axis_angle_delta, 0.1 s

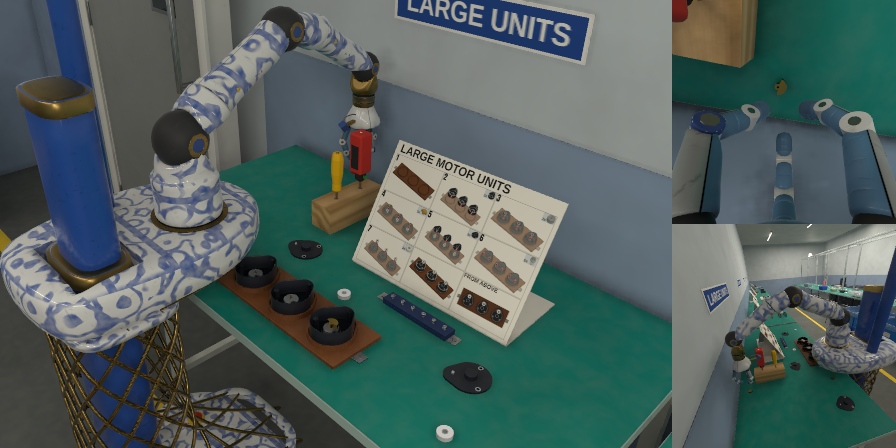R 645 65 104, -1 0 -100, 34 94 0, 34, tips 0 -25 147, 22 13 147, -22 13 147. Base. Camera -548 -1073 871, 60 62 -51, 72 -69 1

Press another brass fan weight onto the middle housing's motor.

position: 0.0 -0.2 -4.4; rotation: 0.14 -0.99 -0.07 0.5; gripper: 3.4; thumb: 0.0 0.1 0.0; index: -0.1 -0.1 0.0; middle: 0.1 0.0 0.0
base: 0.0 0.0 0.0
